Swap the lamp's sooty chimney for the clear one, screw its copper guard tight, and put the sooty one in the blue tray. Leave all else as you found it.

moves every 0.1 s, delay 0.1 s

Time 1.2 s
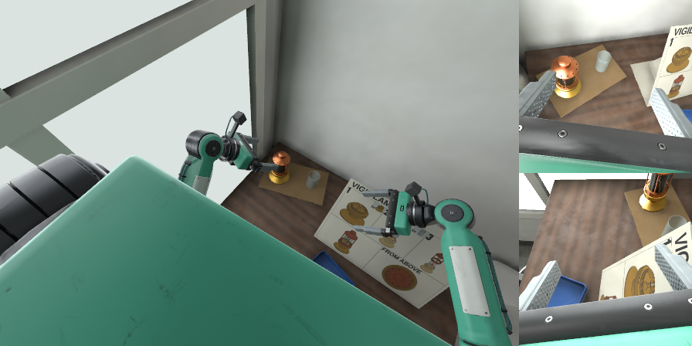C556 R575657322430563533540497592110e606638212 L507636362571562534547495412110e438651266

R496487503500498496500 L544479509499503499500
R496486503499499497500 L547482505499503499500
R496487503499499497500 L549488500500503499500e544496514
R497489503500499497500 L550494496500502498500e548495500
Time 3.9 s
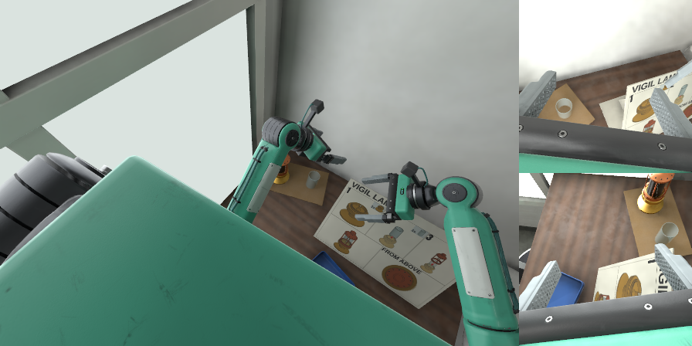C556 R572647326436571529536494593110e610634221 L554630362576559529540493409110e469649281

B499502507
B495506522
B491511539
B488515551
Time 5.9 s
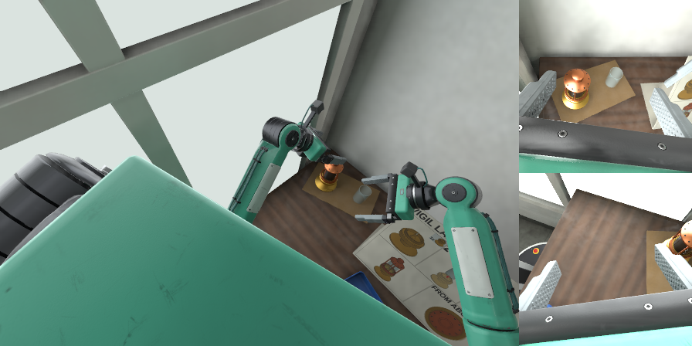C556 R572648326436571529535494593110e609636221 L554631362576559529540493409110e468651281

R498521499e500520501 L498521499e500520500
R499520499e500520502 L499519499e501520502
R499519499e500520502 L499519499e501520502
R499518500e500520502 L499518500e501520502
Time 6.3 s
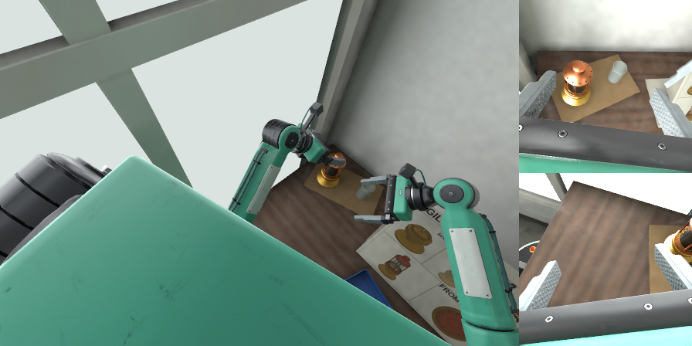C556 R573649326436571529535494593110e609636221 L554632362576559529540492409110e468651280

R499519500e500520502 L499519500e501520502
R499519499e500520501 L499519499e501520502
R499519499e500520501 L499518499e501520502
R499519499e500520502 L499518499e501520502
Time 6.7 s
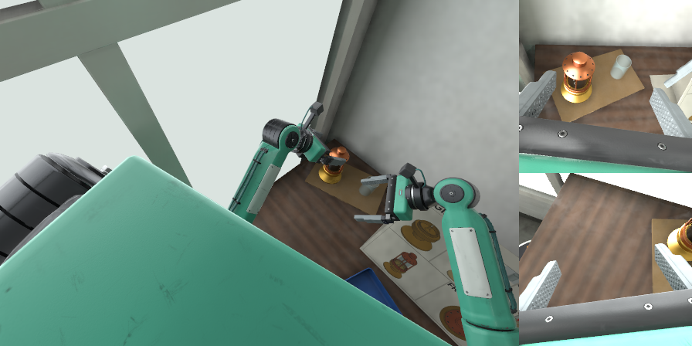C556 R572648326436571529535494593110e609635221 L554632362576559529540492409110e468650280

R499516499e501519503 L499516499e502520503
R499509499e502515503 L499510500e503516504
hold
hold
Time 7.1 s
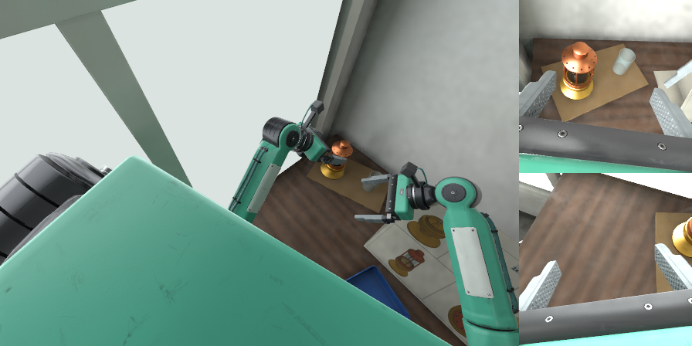C556 R572647326436571528535494593110e610634221 L554630362576559529540493409110e469649281

hold
hold
R499500500
R499497503500500499493 L501502499
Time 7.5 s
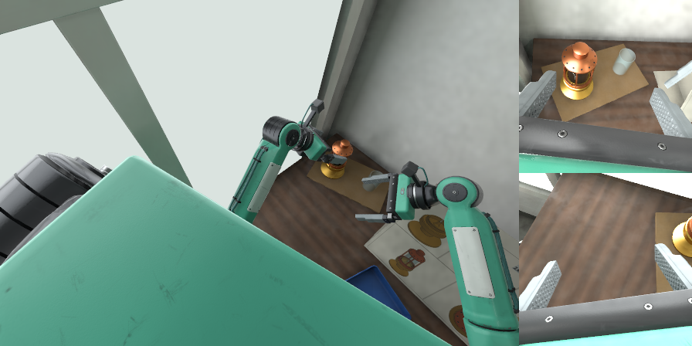C556 R573646326436571529535494593110e610634221 L554630362576558529540493409110e469649281

R499489511499498495500 L506507499501500499500
R500481520498496491488 L510514499502500499496
R503475529497496488500 L511520500502499499500
R507474536496496485488 L510523502502499498500
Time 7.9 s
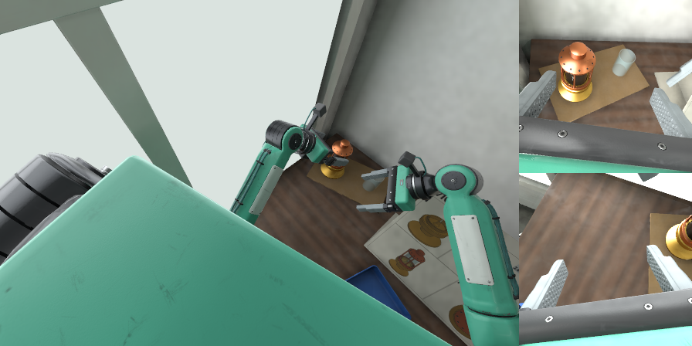C556 R573642331440576526532493594091e611631230 L557633362576558529540493409105e469650280

R509477540496496484500 L508526503502500498500
R509483542496497483488 L504529505503500498495e490502497
R507490543495498483500 L499530508503500498500
R504496543495499483490 L494529510503500498500
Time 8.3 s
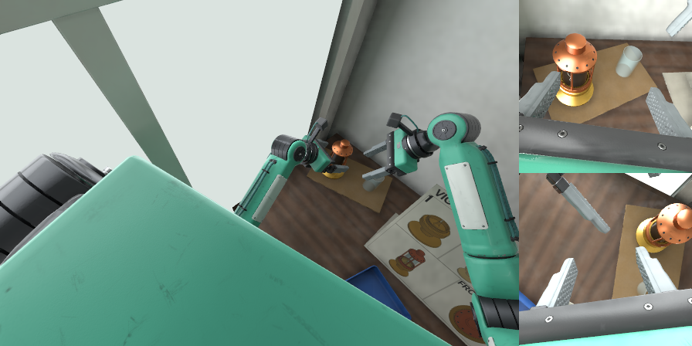C556 R577633348459589517525493597067e613618253 L561645364578555532541496409101e467650276

R501502543494499483500 L491528512503499498500
R498506543494500483500 L490526512503499498500
R496510542494500484500 L490522511503500498500
R494511539495500486500 L491519509
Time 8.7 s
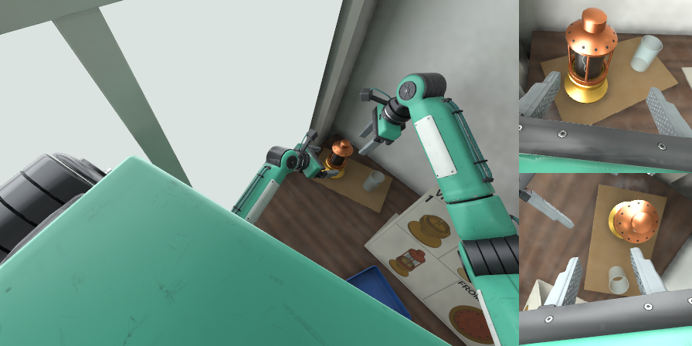C557 R578634370485599506522497598057e602600280 L558659370579550535541499409101e460651276

R494509530496500489500 L492515507501499499500
R496506519497500492500 L494511505501499499500e492500506
R499503507 L497505501501500500500e494500506
hold
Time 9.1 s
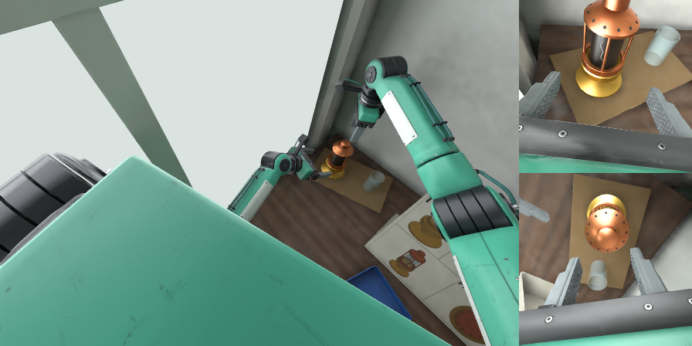C557 R576638381499600499521501598057e592591290 L556665372580549536541499409101e458651277

hold
hold
hold
hold
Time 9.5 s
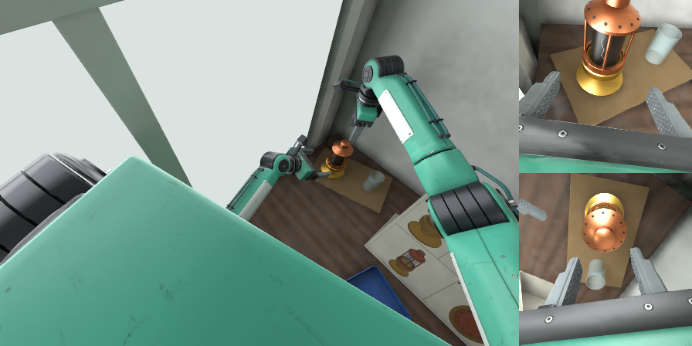C557 R576638382500600500521500598057e592591291 L555666373580549536541500409101e457651278

L501499499
hold
hold
hold
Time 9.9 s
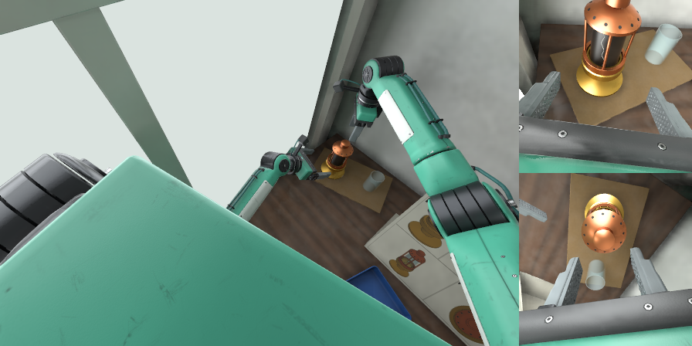C557 R576638382500600500521500598057e592591290 L556666373580549536541500409101e457651278

R498504499500505500500 L509507504
R497510499500509500500 L519516509
R497515498500510500500 L526523512
R498518498500511500500 L530526514
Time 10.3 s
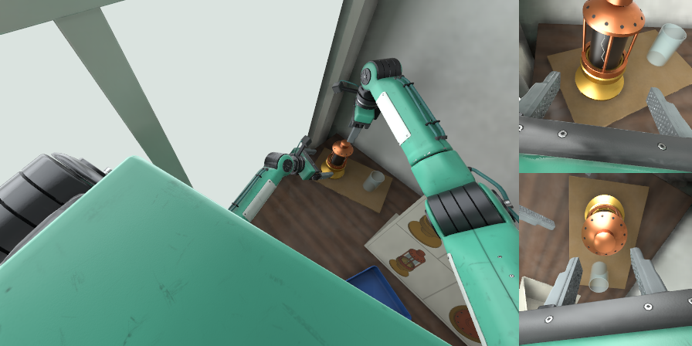C557 R575642382500600500530500595057e590593290 L561671376580549536541500409101e463650282

R498519498501511500500 L531524514
R498519498501511500500 L529520512
R499517498500510500500 L523515509
R499515499500509500500 L517510506
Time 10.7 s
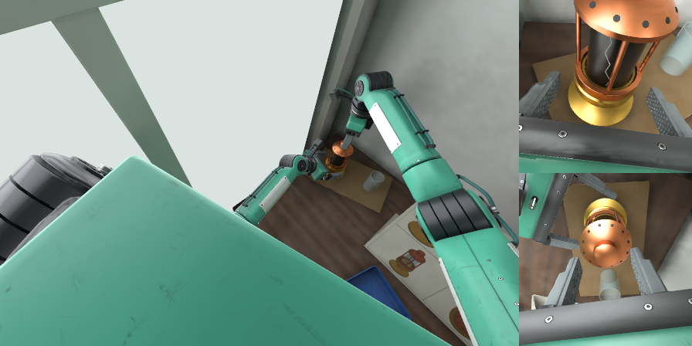C557 R574649382500600500544500590057e588596289 L573680381580548535541500409101e470648289

R499510499500506500500 L509505503
R500505498
R500502498
hold
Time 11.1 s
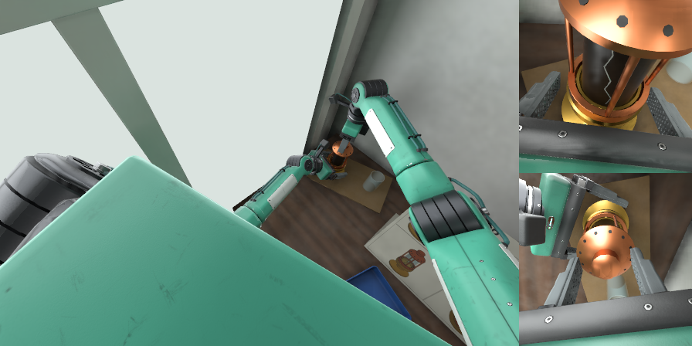C557 R574655382500600500552500585057e586598289 L578683383580548535541500409101e474646292

hold
R500499499500500500460 L500499499500500500460
R500499499500500500460 L500499499500500500460
R500498498500500500460 L500498499500500500460
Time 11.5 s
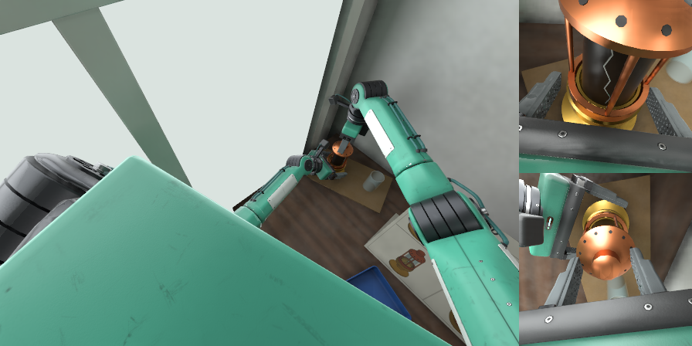C557 R574655382500600500552500585047e586598289 L578683383580548536541500409088e474646292

R500498498500500499469 L500498499500500500490
L500499499500500500490
L499499499501500500490
hold
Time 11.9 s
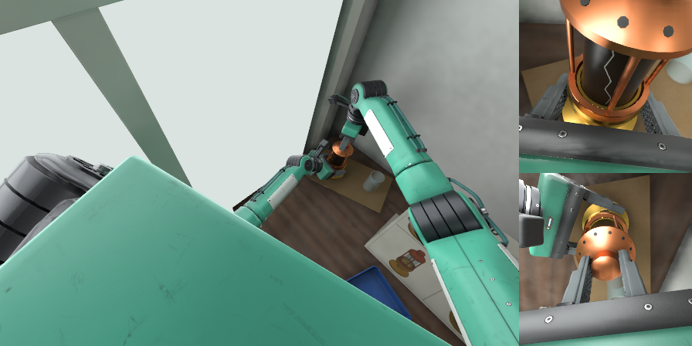C557 R574655382500600500552500585031e586598289 L578683383580548536541500409076e474646292

R500498498500500500500
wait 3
R500498498500488500500e502494502
R500498498500474500500
R501498499500461500500 L500499499
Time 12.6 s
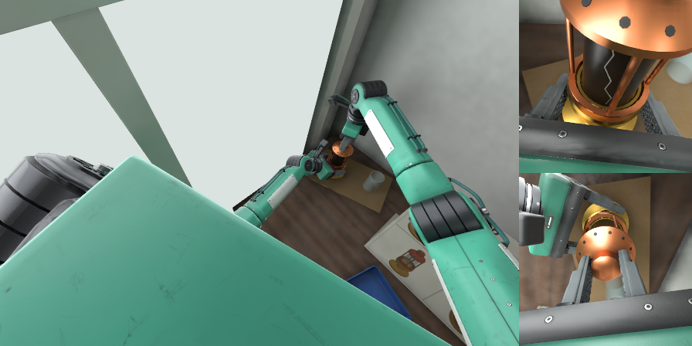C557 R574655382500600500546500589031e586597289 L578683383580548536541500409076e474646292

R500498499500451499500
R500498499501447499500
R500498499501446500500e505491503
R501498499500446500500
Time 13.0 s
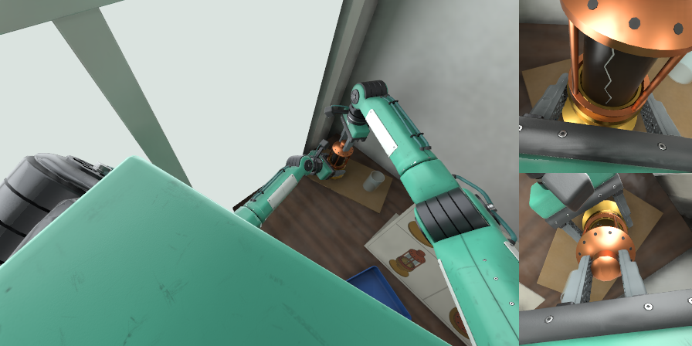C557 R574655382500600500480500598031e588596289 L578683384580548536541500409076e474646292

R500498500500447500500
R500498500501447500500
R500498500501447500500
R500498500501447500500
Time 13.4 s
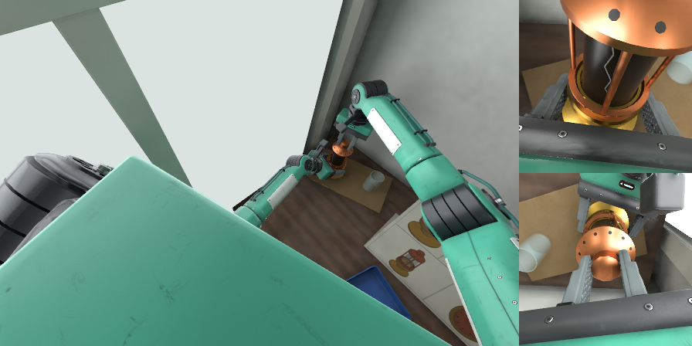C557 R574655382499600500410500544031e591593290 L578683384580548536541500409076e474646293

R499498500501446500500e502491504
R499498500501446500500
R499498500501447500500
R499498500501447500500
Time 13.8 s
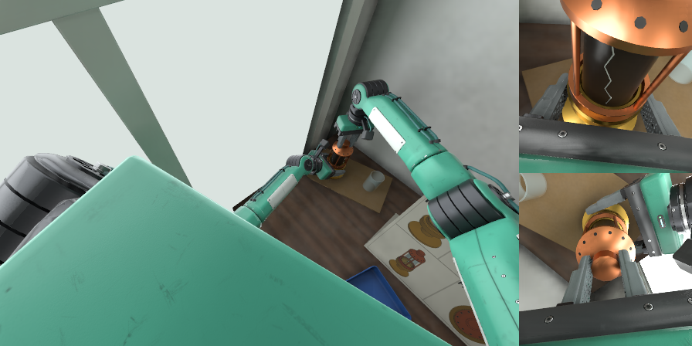C557 R574655382500600499403499474031e592590291 L578683384580548536541499409076e474646293

R498498500501447500500
R498497500500447500500
R498497500500446500500e498492504
R498497499500446500500
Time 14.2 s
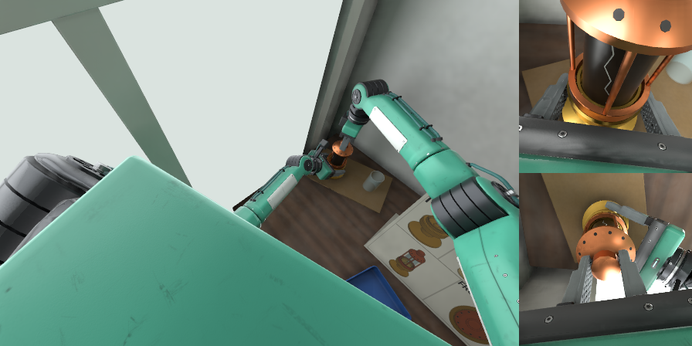C557 R575655382500600499452499413031e593589291 L578683384580548536541499409076e474646292

R498498499500447500500
R498497499500447500500
R498497499500447500500e498493503
R498497498500447500500
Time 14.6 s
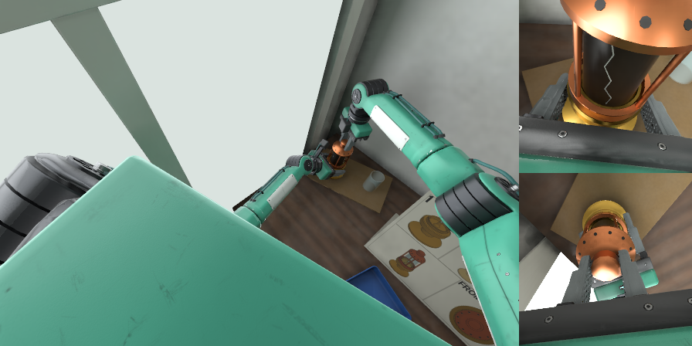C557 R575655382500600500530500405031e594587291 L578683383580548536541500409076e474646292

R498497498500447500500
R499497498500447500500
R499498498500451500510
R499498498500470500500
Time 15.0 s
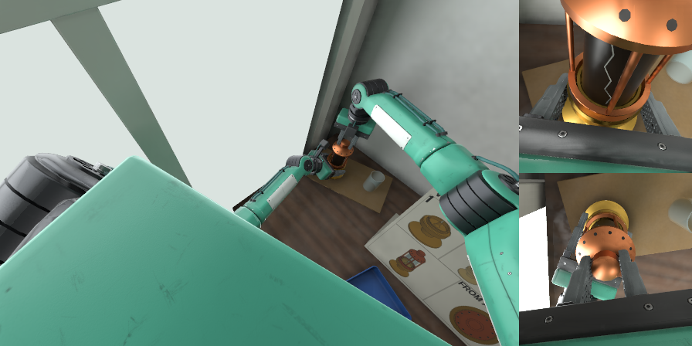C557 R574654382500600500594500465031e595585291 L578683383580548536541500409076e474646292

R499498498500490500500
hold
R500499499500504500500
R500499499500523500500e495497504
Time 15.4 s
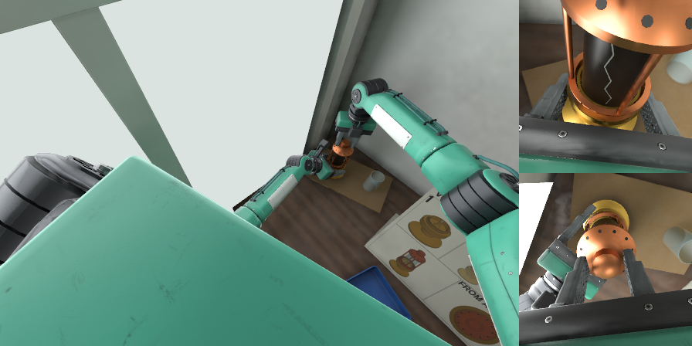C557 R574654382500600500598500483041e595584292 L578683384580548536541500409076e474646292

R500499498500543500500
R500499498500552500500
R500499498500554500500
R500499498500554500500
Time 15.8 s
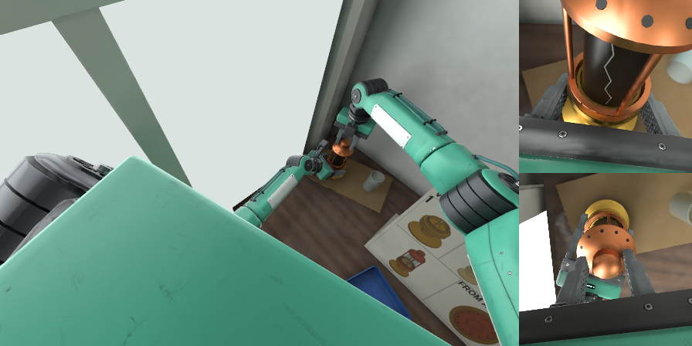C557 R574654382500600500575500434041e594585292 L578683384580548536541500409076e474646292

R500499498500554500500
R500499498500554500500e496501502
R499499498500554500500
R500498499500554500500
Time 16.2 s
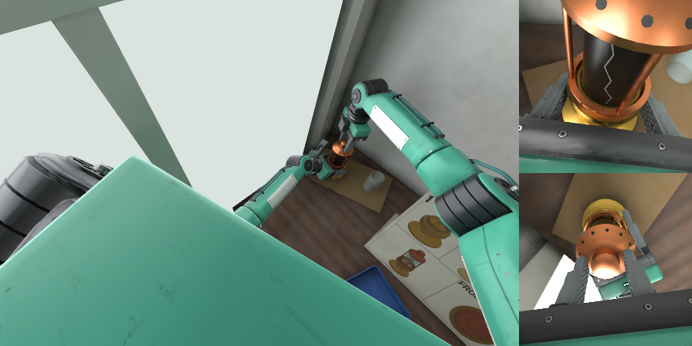C557 R574654382500600499502499400041e594587291 L578683384580548536541500409076e474646292

R500499499500554500500
R500499498500554500500
R500499498500554500500
R500499498500554500500e495502501
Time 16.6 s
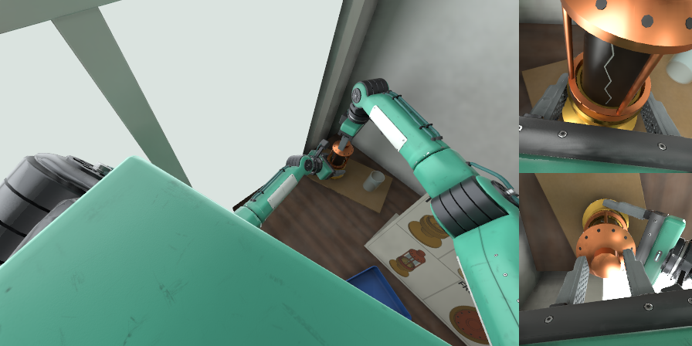C557 R574654382500600500427499431041e593589291 L578683383580548536541500409076e474646292

R499499498500554500500
R500499499501554500500
R499499499501554500500
R500499498500554500500e495502501
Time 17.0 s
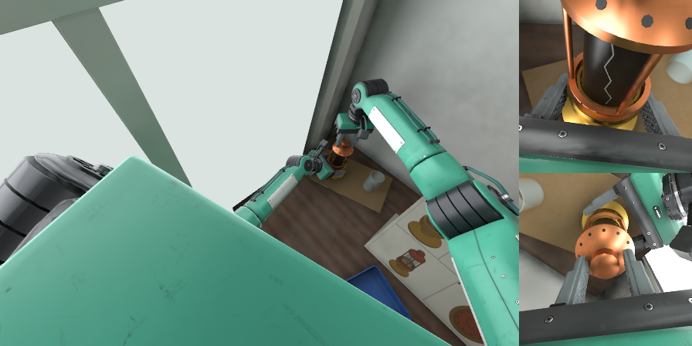C557 R574654382500600500400500508041e592591290 L578683384580548536541500409076e474646292

R500499498500550500500
R500499499500531500500
hold
hold
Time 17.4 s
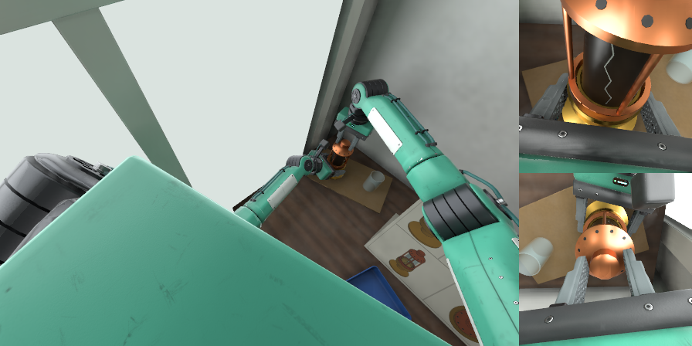C557 R574654382500600500427500569041e590593290 L578683384580548536541500409076e474646292

R500498498500500500460
hold
hold
hold
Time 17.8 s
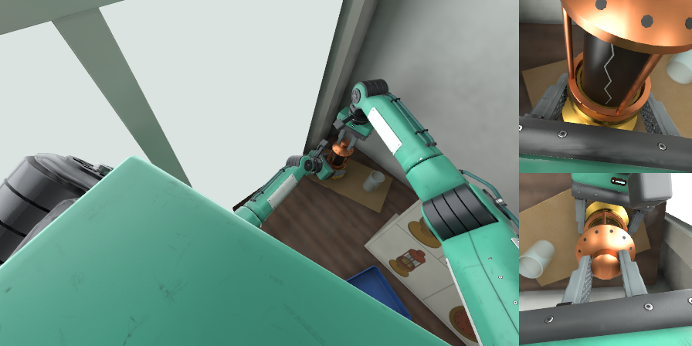C557 R574654382500600500428500570031e590593290 L578683384580548536541500409076e474646292

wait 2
R499498499501479500500
R499498499501458500500
R499498499500451500500
R499498499500451500500
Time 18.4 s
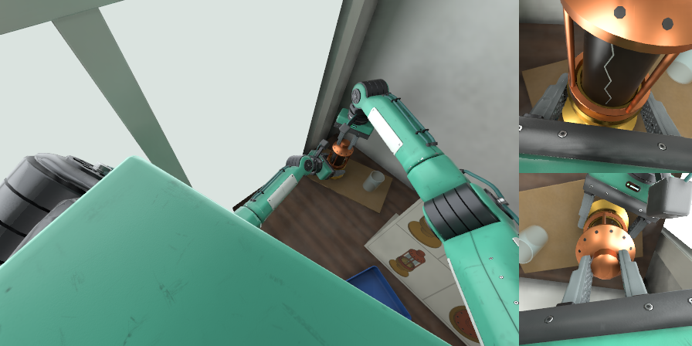C557 R574654382500600500410500544031e591592290 L578683384580548536541500409076e474646292

R499498499500451500500e501491503
R499498499500450500500
R499498499500450500500
R499498499500451500500
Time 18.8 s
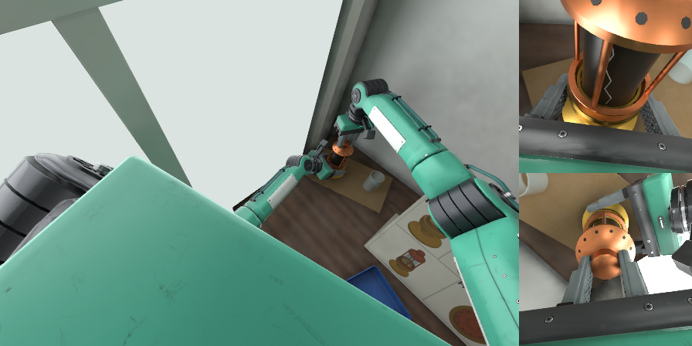C557 R574654382500600500405500470031e592590291 L578683384580548536541500409076e474646292

R499498499500451500500
R500498499500451500500
R500498499500451500500e500492503
R500498499500451500500
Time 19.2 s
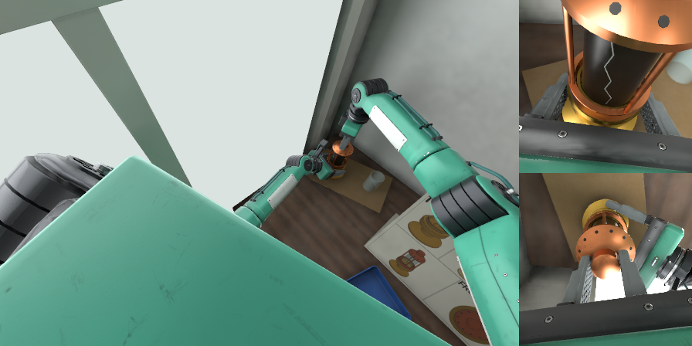C557 R574654382500600499451499413031e593588291 L578683384580548536541499409076e474646292

R499498499500451500500
R499498499500451500500
R500498499500450500500
R500498499500450500500
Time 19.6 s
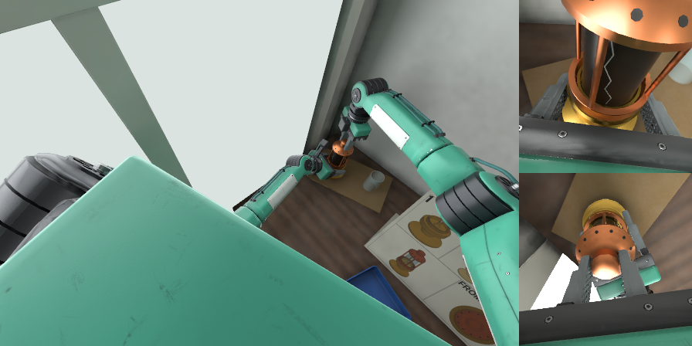C557 R574654382500600499524499403031e594586292 L578683384580548536541499409076e474646292

R500498499501451500500e500494502
R500498499501451500500
R499498499500451500500
R499498499500454499510
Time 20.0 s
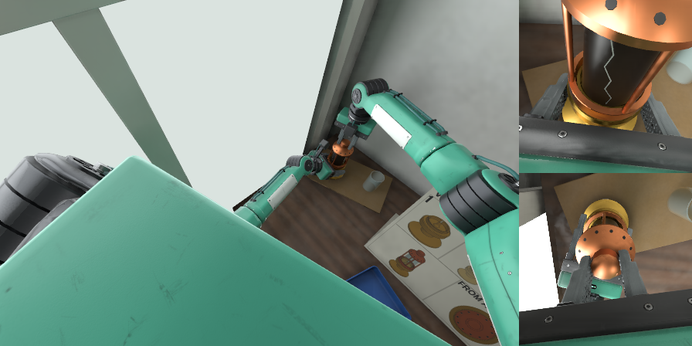C557 R574654382500600499585500447031e594585292 L578683384580548536541500409076e474646292

R500498499501472500500
R500498498500491500500
hold
R500499498500503500500
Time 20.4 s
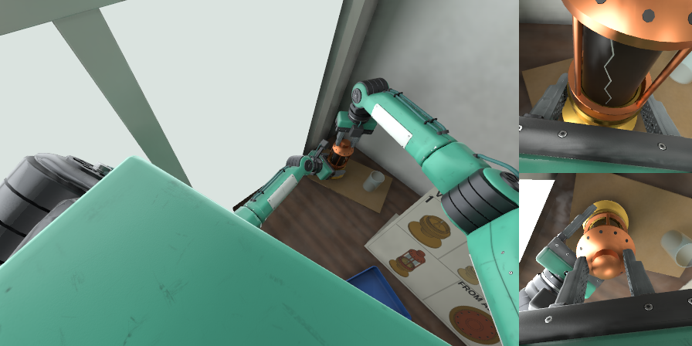C557 R574654382500600500599500488041e595584292 L578683383580548536541500409076e474646292

R500499498501521500500
R500499498500540500500e496501502
R500500498500549500500
R500499499500550500500
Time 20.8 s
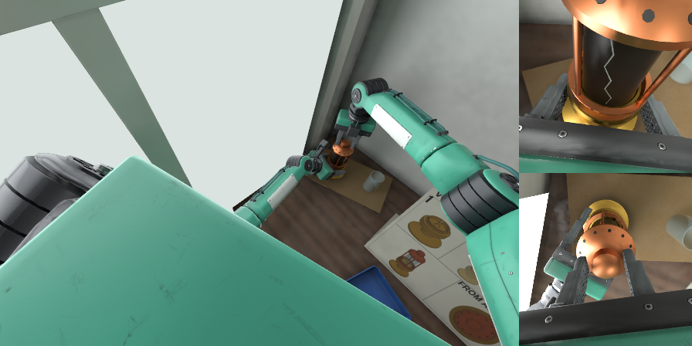C557 R574654382500600499586500449041e595584292 L578683384580548536541500409076e474646292

R499499498500550500500
R499499498500550500500e496501501
R500499499501550500500
R501498499501550500500
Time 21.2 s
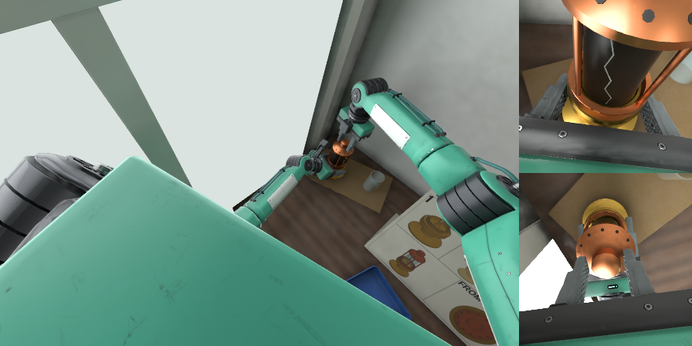C557 R574654382500600500526500404041e594586291 L578683384580548536541500409076e474646292

R500499498500550500500
R500499498500550500500
R499499498500549500500
R499499498500549501500e495501502
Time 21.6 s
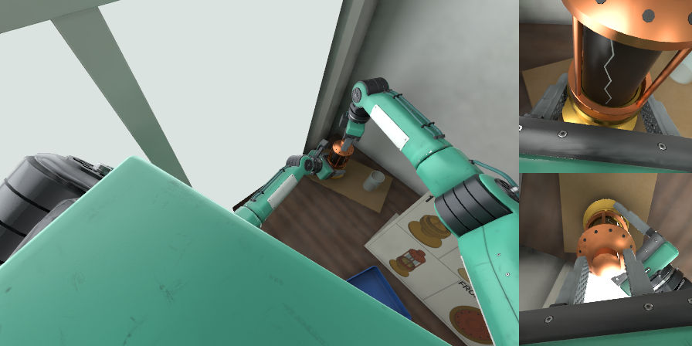C557 R574654382500600500452500412041e593588291 L578683384580548536541500409076e474646292

R500499499500550500500
R501499499500550500500
R499499498500550500500
R499499498500550500500
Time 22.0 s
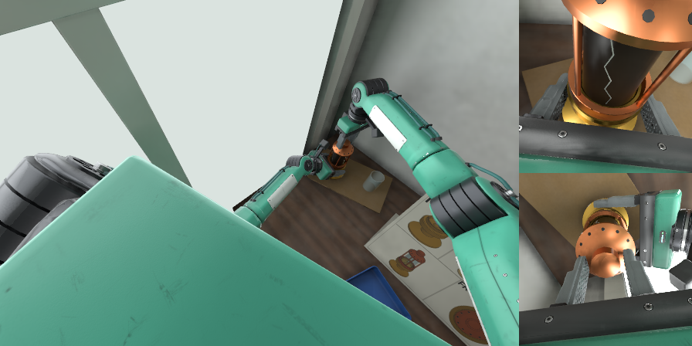C557 R574654382500600500408500461041e592590291 L578683384580548536541500409076e474646292

R499499498501550500500
R500499498501550500500e497502501
R500499498500550500500
R500499499500549500500
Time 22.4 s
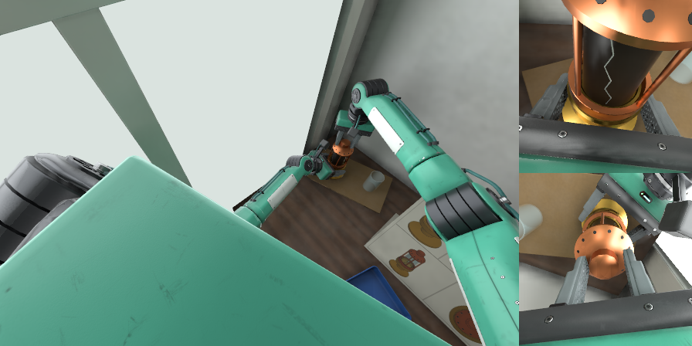C557 R574654382500600500407500536041e591592290 L578683384580548536541500409076e474646292

R499499498500549501500
R500498499500546500500
R500499499500529500500
hold
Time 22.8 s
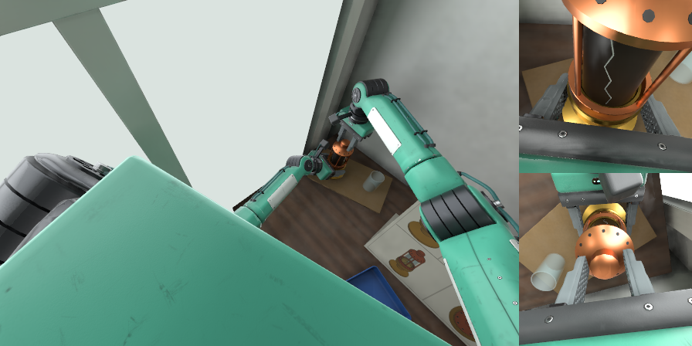C557 R574654382500600500456500590041e589594290 L578684384580548536541500409076e474646292

hold
R500499498501500500460
hold
R500499499
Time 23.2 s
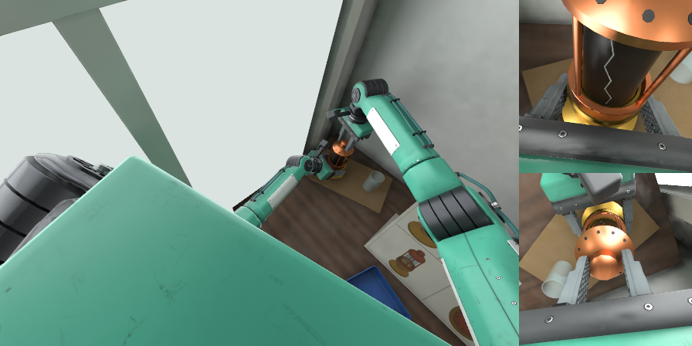C557 R574654382500600500464500593032e589595290 L578683384580548535541499409076e474646292

hold
hold
hold
R500499499500479500500e501493504
R500498499500458499500
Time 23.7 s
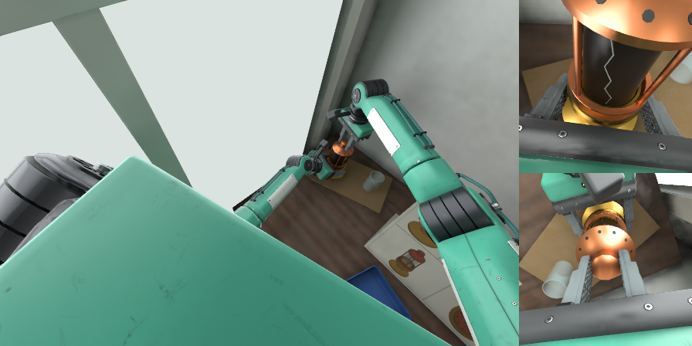C557 R574654382500600500464500593031e589595290 L578684384580548536541500409076e474646292

R500498499500451499500
R500498499500450499500
R500498499500450499500
R500498499500451499500
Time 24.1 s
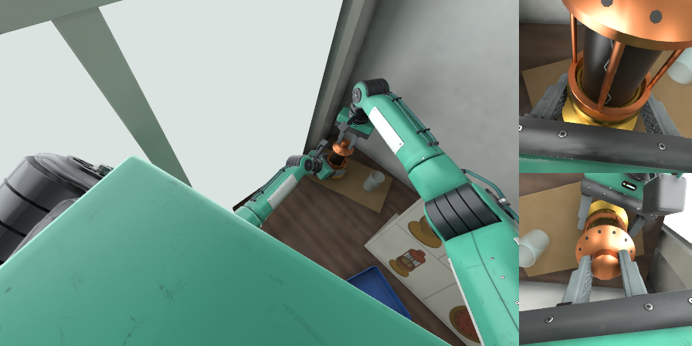C557 R574654382499600500413499548031e591592290 L578683384580548536541500409076e474646292

R499498499500451499500e500491504
R499498499501451499500
R500498500501451500500
R499498500500451500500
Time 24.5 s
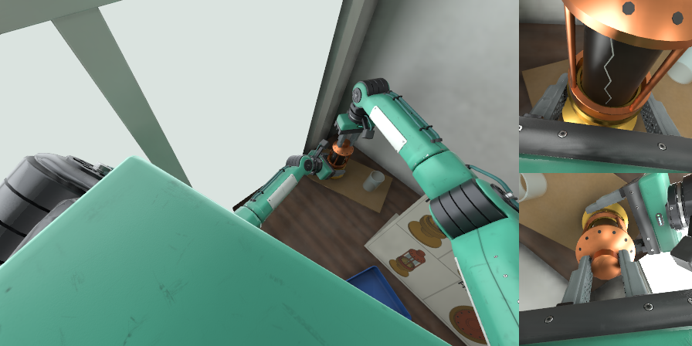C557 R574654382499600500406499466031e593589291 L578683384580548536541500409076e474646292

R499498499501451499500
R499498499501451500500
R499498500501451500500e499492504 L500499499500500501500
R499498499501450500500
